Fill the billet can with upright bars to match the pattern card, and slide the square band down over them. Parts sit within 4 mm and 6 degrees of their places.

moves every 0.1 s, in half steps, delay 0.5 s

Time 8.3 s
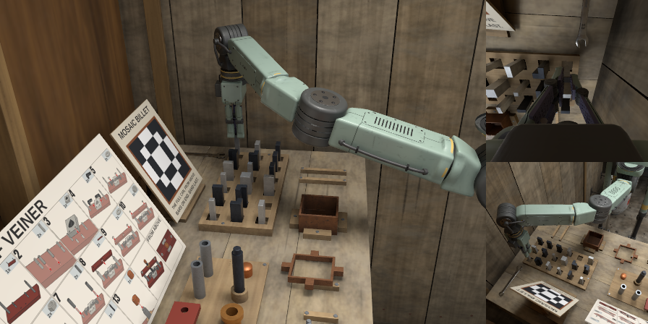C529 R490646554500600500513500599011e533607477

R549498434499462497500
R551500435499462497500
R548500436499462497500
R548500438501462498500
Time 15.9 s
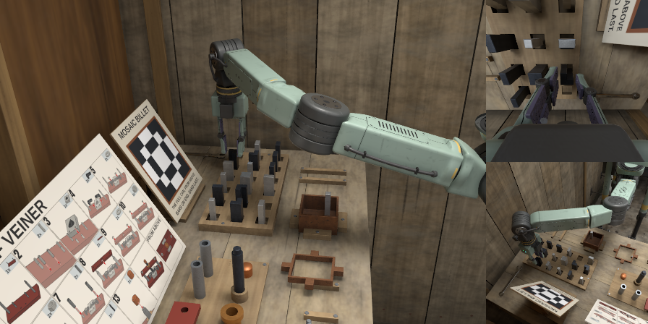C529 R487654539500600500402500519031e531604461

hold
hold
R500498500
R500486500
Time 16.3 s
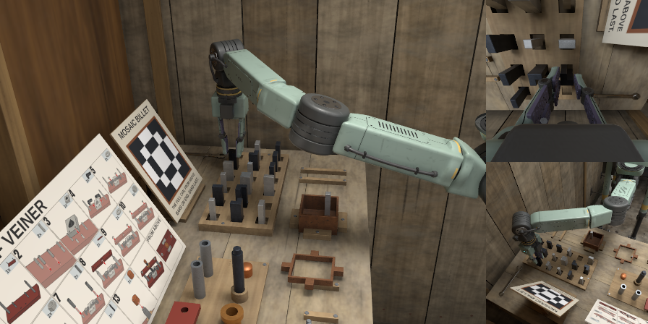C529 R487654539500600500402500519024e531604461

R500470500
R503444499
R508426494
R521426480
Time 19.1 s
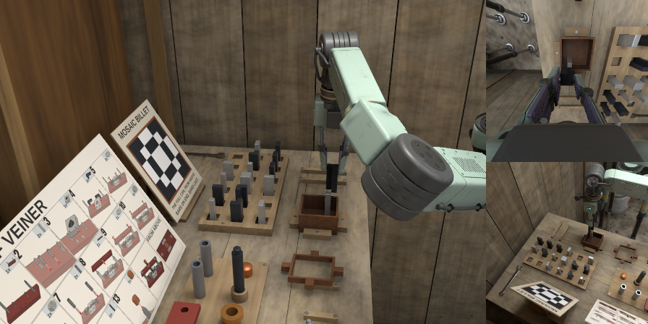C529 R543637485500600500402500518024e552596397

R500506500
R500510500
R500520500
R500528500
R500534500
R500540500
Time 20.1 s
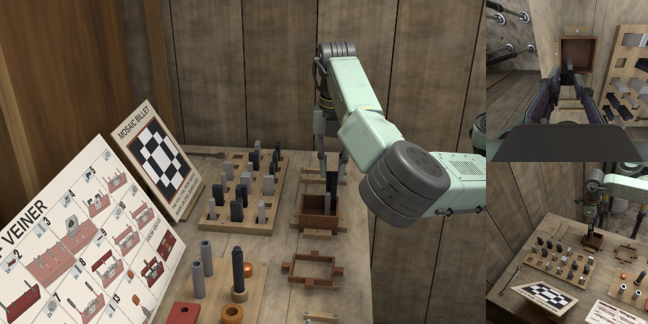C529 R543643485501600500402501519024e552598397

hold
R500500500
hold
hold
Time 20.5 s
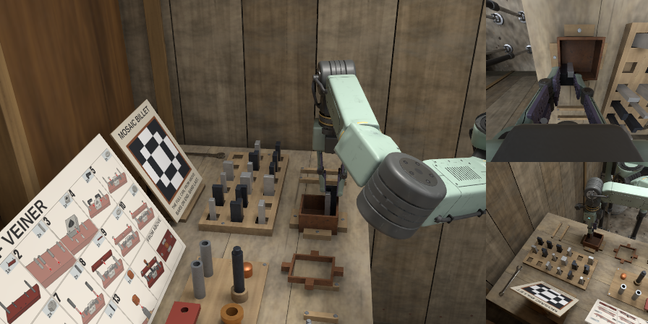C529 R543652485501600500402501519024e551602396

R500500500500500500510
R500500500500500500507
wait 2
R500494500
R500482500
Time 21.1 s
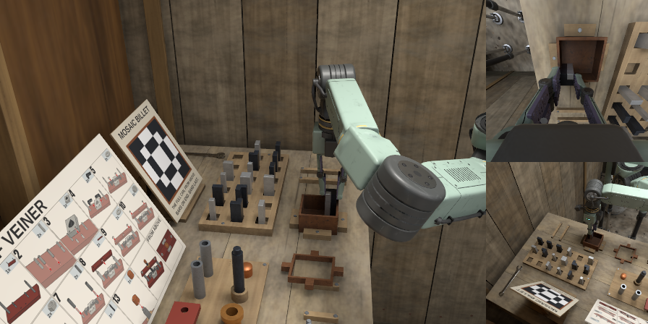C529 R543653485501600500402501519024e550603395

R488476511500500500493
R465478529
R442484548
R425490562
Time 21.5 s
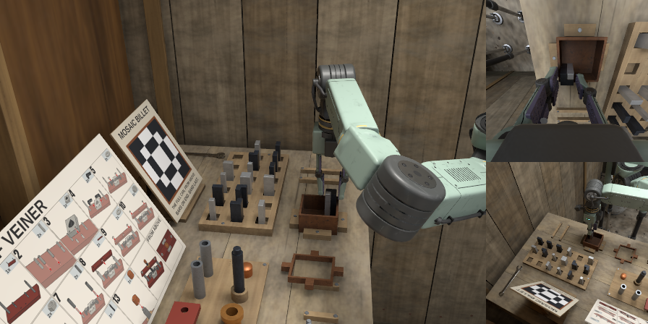C529 R543653485501600500402501519031e550603395

R419496568
R414498569
R414500569
R414500571
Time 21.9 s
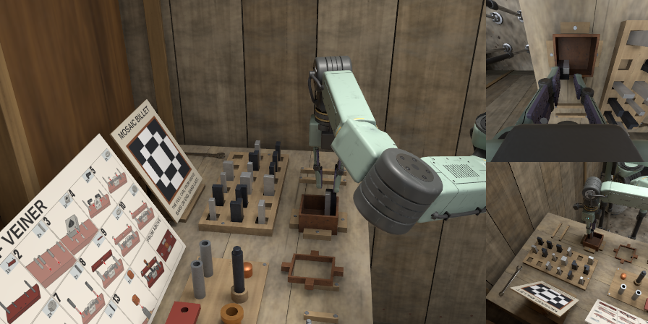C529 R539649487501600500402501519024e549601399

R416502570501500504500
R418504566
R431506555
R448510542
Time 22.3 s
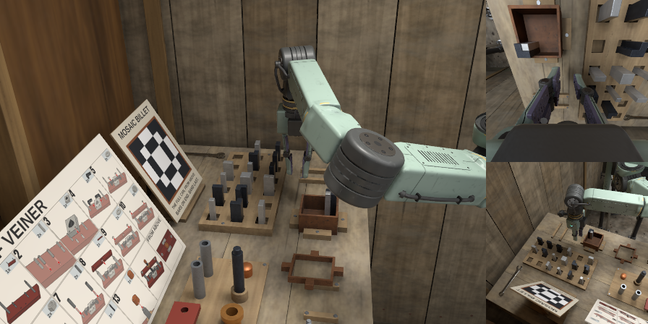C529 R523648501502600500402502519024e540600414

R469510526
R483510513
R494508504
hold
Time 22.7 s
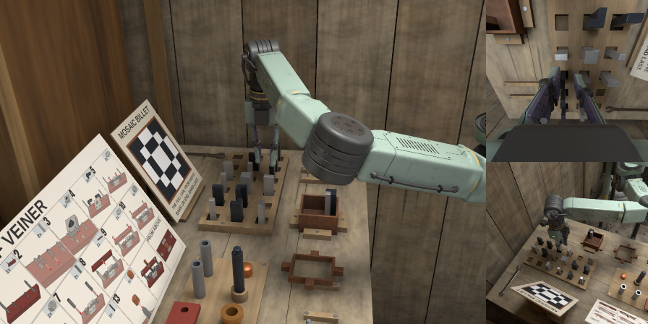C529 R506648516501600499402501519024e533601432

R500502500
hold
hold
hold
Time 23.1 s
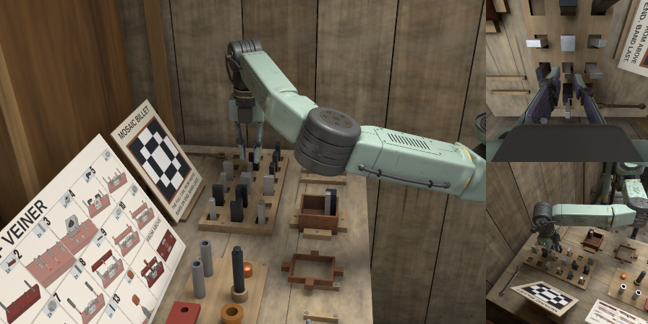C529 R498650522500600500402501519024e531602440

R500510500500498500500
R500518500500496500495
R500518500
R499512502
hold
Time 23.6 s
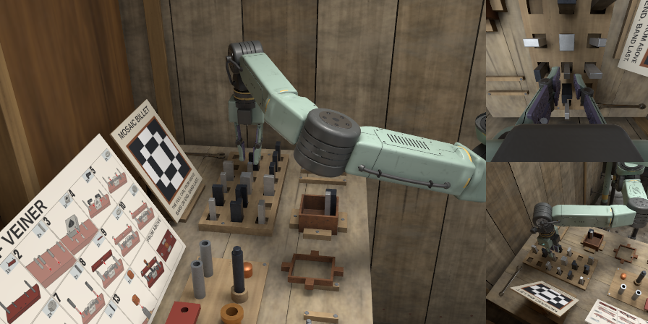C529 R498650523500600500402500519024e531603440

hold
R500500500500500500481
hold
hold
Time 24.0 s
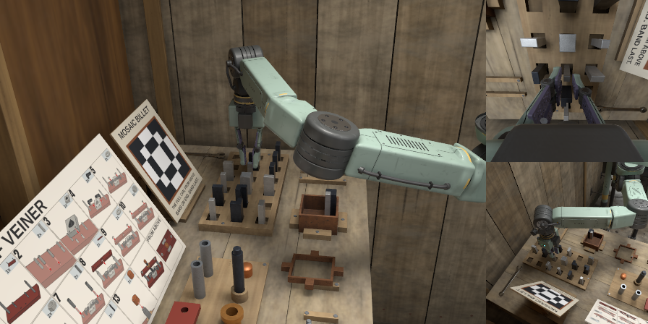C529 R498653523500600500402500518019e531604439

hold
hold
hold
R500498500
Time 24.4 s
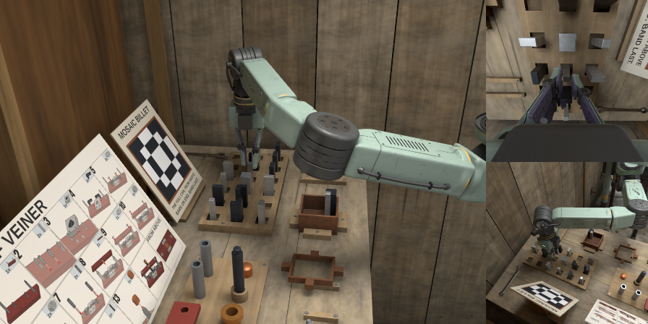C529 R498654523500600500402500518012e531604439

R500486500
R501470498
R503448497
R506430494
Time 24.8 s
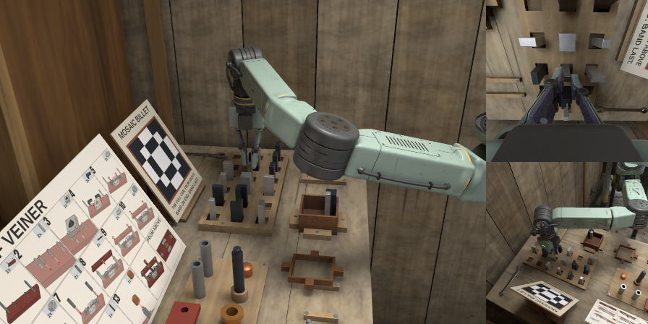C529 R498654523500600500402500518011e531604439

R516428482
R530440466
R546462448
R557480434
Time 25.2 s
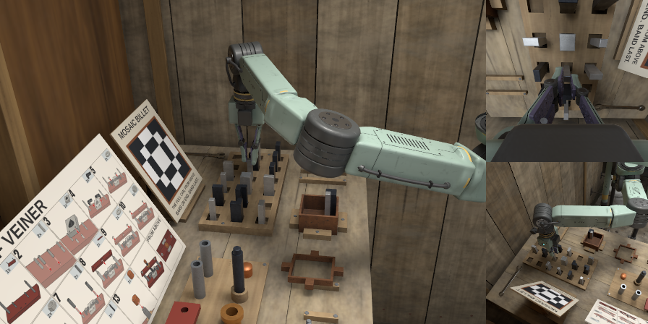C529 R498650523500600500402500518011e531603440

R564494426499502497500
R567500423
R570500422
R570500420
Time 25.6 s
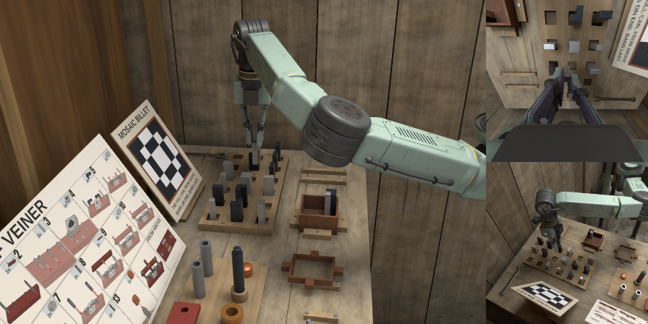C529 R503636517499600500402499518011e534596437

R570500420
R570502422
R566502427
R560504433
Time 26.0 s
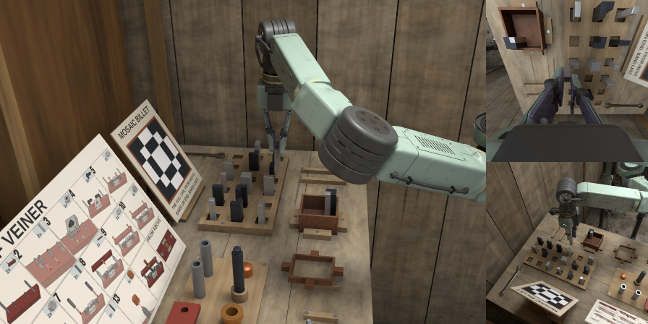C529 R516635502499600500402499519011e540594419

R546506448
R530510466
R517512480
R508510490
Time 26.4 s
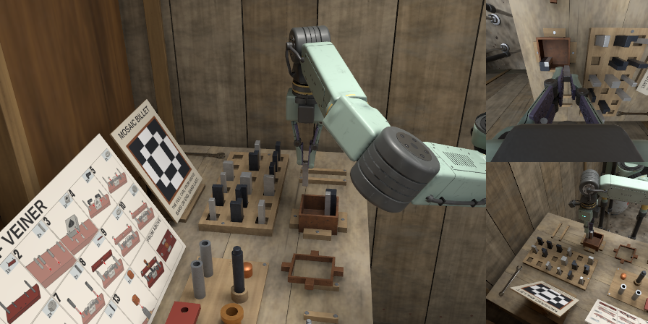C529 R530635485499600500402499519011e549595402

hold
hold
hold
hold
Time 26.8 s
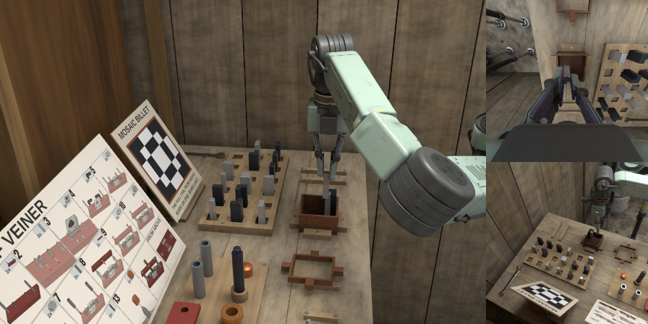C529 R539636475500600500402500519011e557598391

hold
R501506503501500503500
R501516503
R502532501
R500542500
R500550500
